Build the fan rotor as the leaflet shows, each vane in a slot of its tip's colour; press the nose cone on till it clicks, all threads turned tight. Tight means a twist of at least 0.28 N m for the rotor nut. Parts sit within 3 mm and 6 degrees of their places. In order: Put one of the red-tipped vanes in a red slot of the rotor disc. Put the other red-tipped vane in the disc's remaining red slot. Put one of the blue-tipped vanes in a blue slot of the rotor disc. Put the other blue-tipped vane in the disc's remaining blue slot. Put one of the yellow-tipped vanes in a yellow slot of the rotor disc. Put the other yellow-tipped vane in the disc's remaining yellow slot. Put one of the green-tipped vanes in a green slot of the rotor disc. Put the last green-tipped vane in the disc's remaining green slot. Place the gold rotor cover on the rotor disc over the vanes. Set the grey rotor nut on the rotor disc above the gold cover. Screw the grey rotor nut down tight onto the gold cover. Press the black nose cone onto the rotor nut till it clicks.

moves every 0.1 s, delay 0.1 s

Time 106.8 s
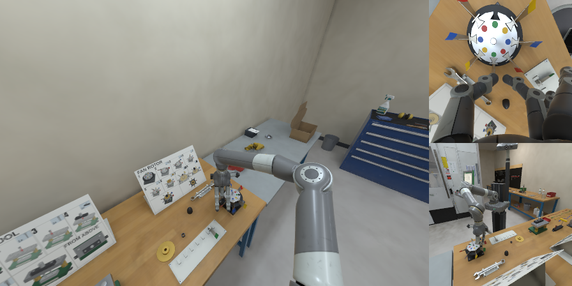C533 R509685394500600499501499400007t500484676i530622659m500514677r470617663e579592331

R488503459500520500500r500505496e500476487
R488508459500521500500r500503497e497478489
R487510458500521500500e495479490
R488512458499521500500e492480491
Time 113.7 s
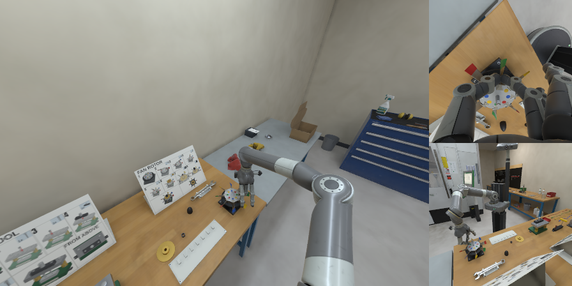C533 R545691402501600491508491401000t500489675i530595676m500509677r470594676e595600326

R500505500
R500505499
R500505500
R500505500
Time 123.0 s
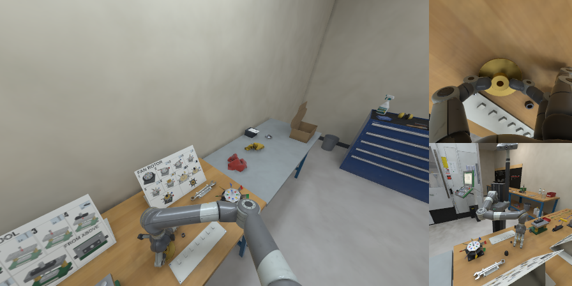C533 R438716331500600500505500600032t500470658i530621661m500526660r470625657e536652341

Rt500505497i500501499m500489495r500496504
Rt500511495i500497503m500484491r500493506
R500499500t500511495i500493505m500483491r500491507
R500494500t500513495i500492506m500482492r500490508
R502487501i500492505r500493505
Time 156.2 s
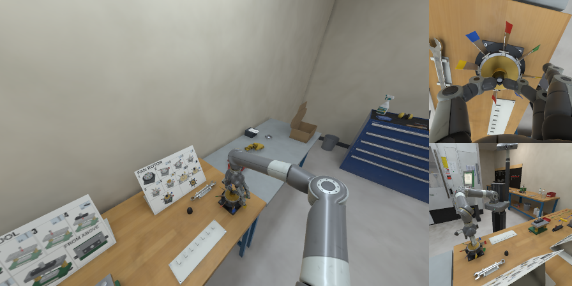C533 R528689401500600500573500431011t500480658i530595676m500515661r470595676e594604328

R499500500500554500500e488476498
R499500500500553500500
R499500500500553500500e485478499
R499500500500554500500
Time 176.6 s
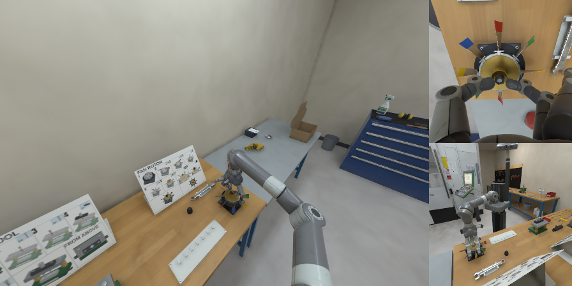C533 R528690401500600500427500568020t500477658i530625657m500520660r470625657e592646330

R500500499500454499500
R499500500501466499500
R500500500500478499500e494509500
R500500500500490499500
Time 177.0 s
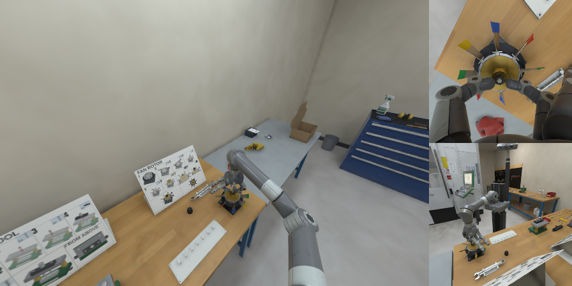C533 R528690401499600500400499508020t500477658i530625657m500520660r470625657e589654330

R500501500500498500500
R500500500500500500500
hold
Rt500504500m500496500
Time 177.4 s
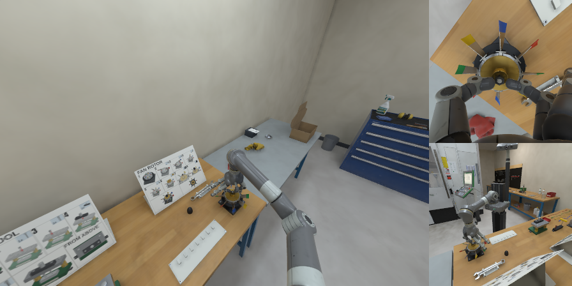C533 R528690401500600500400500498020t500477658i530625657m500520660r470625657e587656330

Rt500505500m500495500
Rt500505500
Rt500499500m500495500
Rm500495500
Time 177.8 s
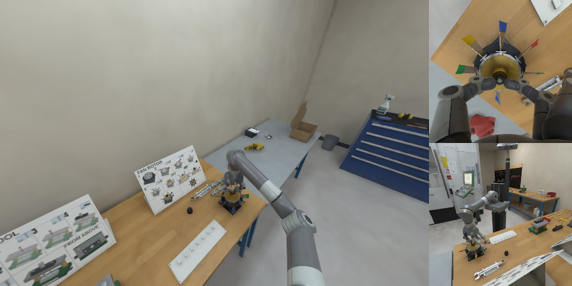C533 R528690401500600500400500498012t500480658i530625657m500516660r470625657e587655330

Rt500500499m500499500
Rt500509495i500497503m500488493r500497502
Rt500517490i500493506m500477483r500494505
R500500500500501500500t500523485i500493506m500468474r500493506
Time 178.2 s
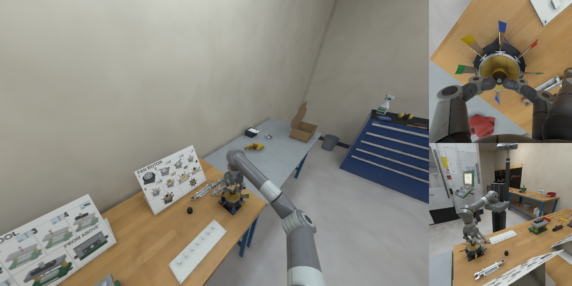C533 R527690401500600500400500498011t500479658i530624657m500514660r470624658e587655330

R500500500500508500500i500492506r500492506
R500500500500517500500t500524485i500492506m500466474r500492506
R500500500500531500500i500492506r500492506e507488500
R500500500500545500500i500492505r500492505
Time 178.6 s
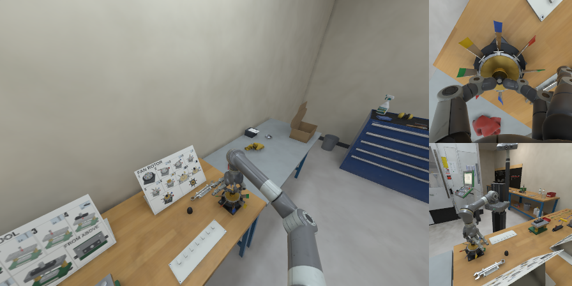C533 R528690401500600500401500512011t500480658i530615665m500515660r470615665e588653330

R500500500500552501500i500492505r500492505e510480500
R500500500500553501500i500492505m500465473r500492505e509482499
R499500500500554500500i500492505r500492505
R499500500501554500500i500492504r500492504e508478499
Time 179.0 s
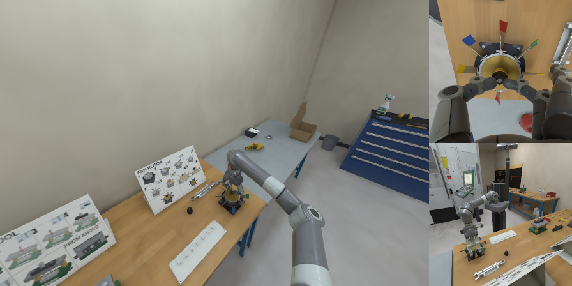C533 R528690401500600500428500570011t500481659i530607670m500515661r470606670e592644331

R499500500501554500500
R499500500500554500500e505478499
R499500500500554500500i500496501r500497501
R499500500501554500500e505476498
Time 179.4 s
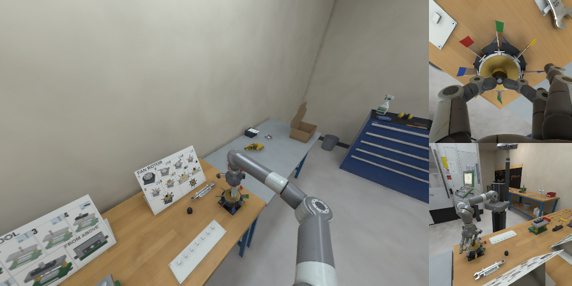C533 R528691401500600499515501599010t500481659i530597675m500515661r470597675e595634331

R499500499501554500500
R499500500500554500500e502476498
R499500500500554500500
R499500500500554500500e498473498
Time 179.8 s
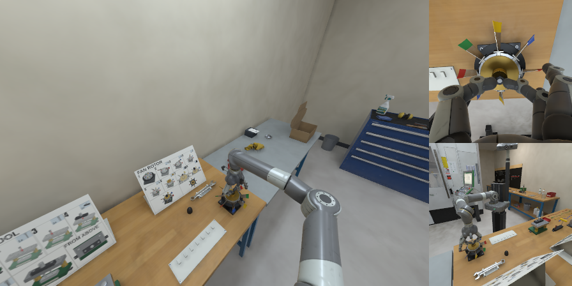C533 R528691401500600500584500555010t500481659i530594676m500515661r470595676e596622330

R500500500500555500500e497475498
R499500500500555500500e496475498
R499500500500554499500
R499500500500554499500e491474499
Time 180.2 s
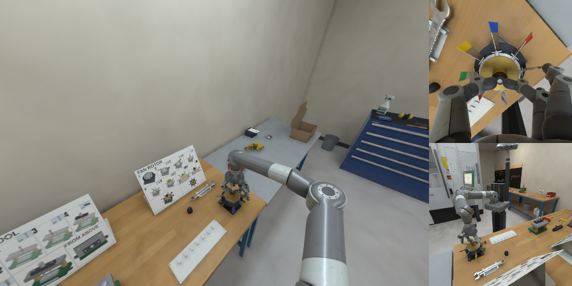C533 R528690401499600500596501473010t500481659i530594676m500515661r470595676e595610329

R499500500500552500500
R499500500500548500500e491478498
R499500500500536500500
R499500500500522500500
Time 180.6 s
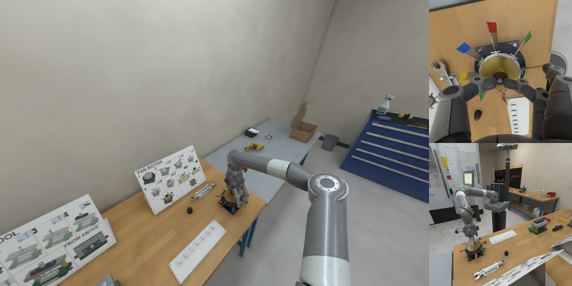C533 R528690401500600500547500412010t500481659i530594676m500515661r470595676e591599328

R500500500500510500500
R500500500500503500500
hold
hold
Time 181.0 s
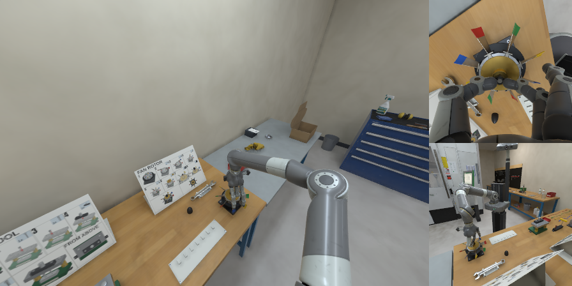C533 R528690401500600501527501404010t500481659i530594676m500515661r470595676e590595327

R500500500499502500500
R500500500499504500500
R500500500500508500500
R500500500500512500500
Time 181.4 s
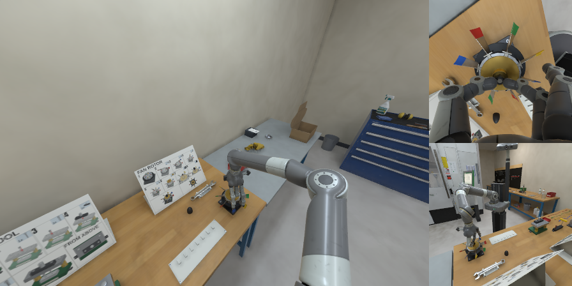C533 R528690400500600500524500403010t500481659i530594676m500515661r470595676e590595328

R500500500500513499500e497496500
R500500500500514500500
R500500500500514500500
R500500500500514500500
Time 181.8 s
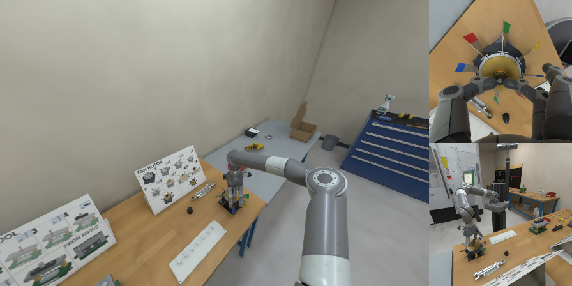C533 R528690401500600500505500400010t500481659i530594676m500515661r470595676e589593327

R500500500500515500500
R500500500500515500500
R500500500499514500500
R500500500499514500500e497496500
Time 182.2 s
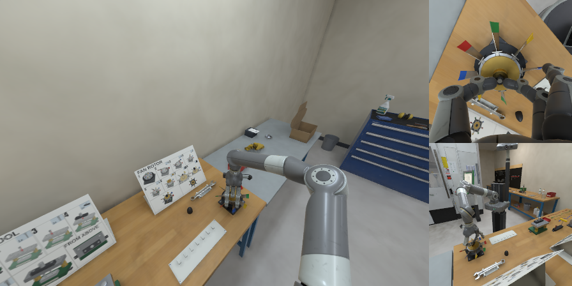C533 R528690401500600500482500402010t500481659i530594676m500515661r470595676e586589327

R500500500500514500500
R500500500500515500500
R500500500500515500500
R500499500500514500500
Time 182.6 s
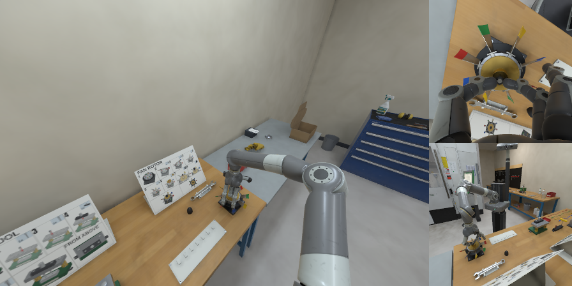C533 R528690401500600500461500408010t500481659i530594676m500515661r470595676e585587327

R500499500500514500500
R500500500500515500500e496497500
R500500500500515500500
R500499500500514500500
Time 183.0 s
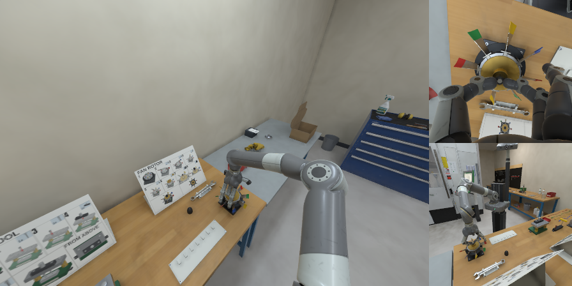C533 R528690401500600500442500418010t500481659i530594676m500515661r470595676e583585327

R499499500500510500500
R500500500500507500500
hold
hold
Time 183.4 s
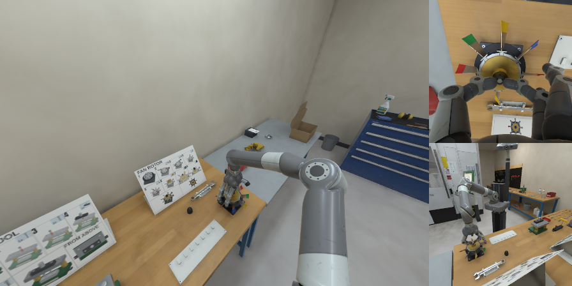C533 R528690401500600500431500428010t500481659i530594676m500515661r470595676e581583326

R500499500t500518488m500472480
Rt500506496m500489494
R500498500t500499500m500501500
R500497500t500498500m500502500
R500493500t500496500m500504500
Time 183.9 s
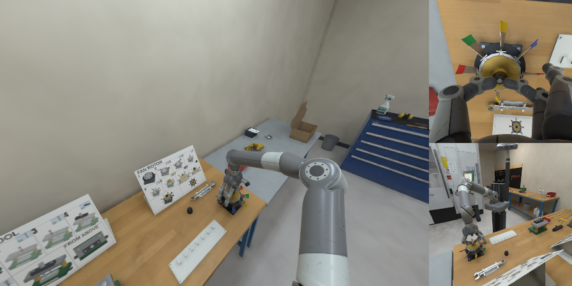C533 R528690401500600500430500428011t500480659i530594676m500515661r470595676e581583326

R498488499t500495500i500502499m500506500r500502499
R491481497499498499500t500489499i500516492m500512499r500515492
R483477494497492498500t500485499i500520489m500516499r500517491
R474486492495481495500r500516490e481503510
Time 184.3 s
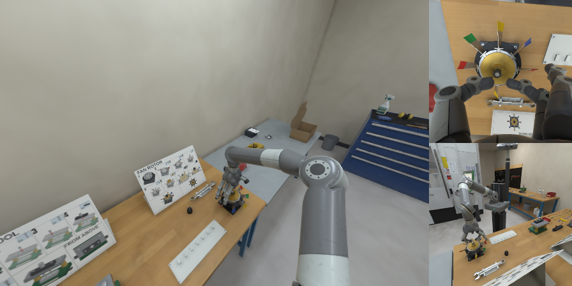C533 R525683400501600499432500427027t500473659i530603672m500524661r470603672e579580325

R467497491493470492500i500516489r500515489e472513518
R466506491492465490500t500497500i500511492r500513490e465515520
R467508490493464488500t500499500i500509493e462514518
R469508489495464487500r500505496e463512514
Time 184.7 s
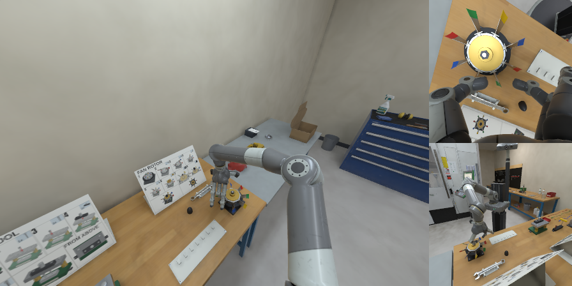C533 R512682395515599493472497404047t500464658i530621660m500534660r470621660e568583331

R470509489497464487500e464510511
R470510489499464487500e467508508
R470509489501464487500e471506505
R471509488503464487500e474504503
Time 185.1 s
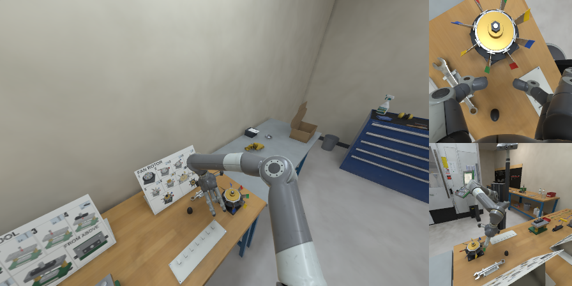C533 R499686391536593504527493404047t500463658i530624657m500534660r470624657e553588336

R471509487505464487500e478503502
R471509487507464488500e483504502
R472510487508463490500e488504502
R473510488509464491500e493505502
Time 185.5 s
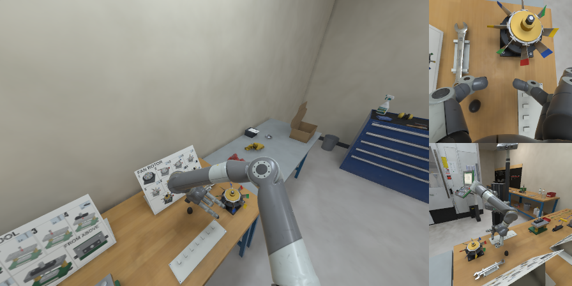C533 R486690386543584534573490432047t500463658i530624657m500534660r470624657e543590338

R474510488510464492500e498508503
R474510487511464493500e502508503
R475510488512464495500e508511504
R476512489512465497500e513516506
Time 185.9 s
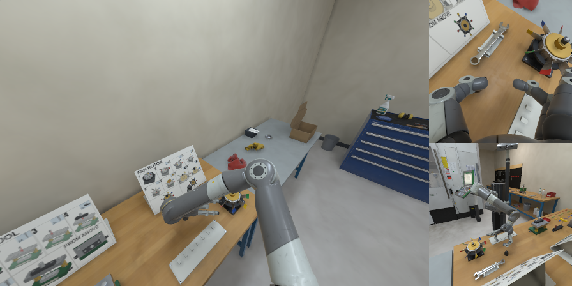C533 R473694382524571566597486479047t500464658i530624657m500534660r470624657e541593339

R477514489511469499500e513517506
R479514491508478501500e506517505
R483514493505487501500e501518505
R491511496502494501500e499512503
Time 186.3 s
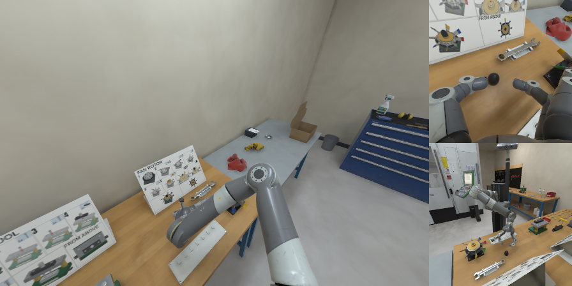C533 R462699378496560580597484517047t500464658i530624657m500534660r470624657e544600341

R498507499
hold
hold
hold
R500504501
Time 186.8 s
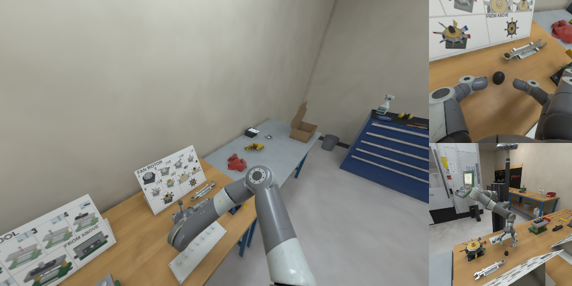C533 R461702377493559580597484520047t500464658i530624657m500534660r470624657e544603342

R500509504
R500514507
R500516509
R499516511
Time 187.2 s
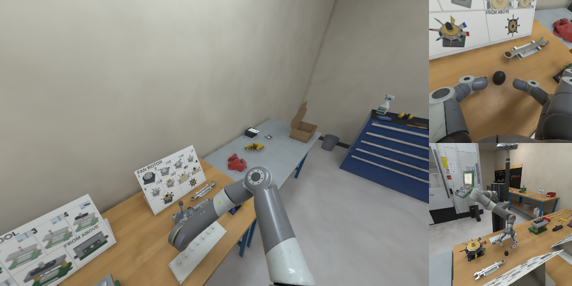C533 R461705379493560580597484520047t500464658i530624657m500534660r470624657e543606343

R499515512
R500512512e501512502
R500509510e504510502
R500505506
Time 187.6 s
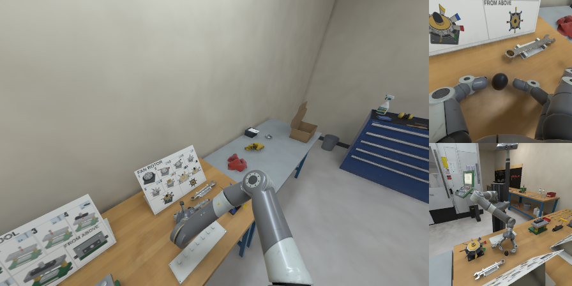C533 R460712384494560580597484520047t500464658i530624657m500534660r470624657e542611344

R500502503
hold
hold
Rt500503500m500496500
Rt500504500
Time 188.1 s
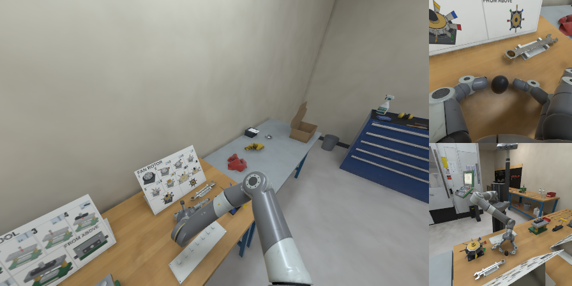C533 R460714386493560580597484520047t500464658i530624657m500534660r470624657e543613344

Rm500495500
Rt500505500m500495500
Rt500506500m500495500
Rm500495500
